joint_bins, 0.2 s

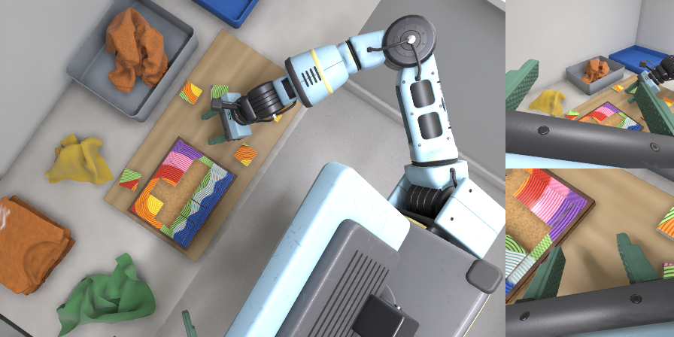R joints 138 45 -118 107 -97 25 17, 602 -118 75, 45 56 -69, 78 -63 0, 60. L joints 31 85 45 144 -94 38 17, 419 242 400, 79 -61 -7, -61 -75 -25, 110. Torso joints 313. Base. Camera 417 -47 993, 3 -6 -100, -82 -58 1

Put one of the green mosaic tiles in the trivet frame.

131 145 123 143 84 136 179 139 128 128 128 128 129 128 128 255 127 128 128 128
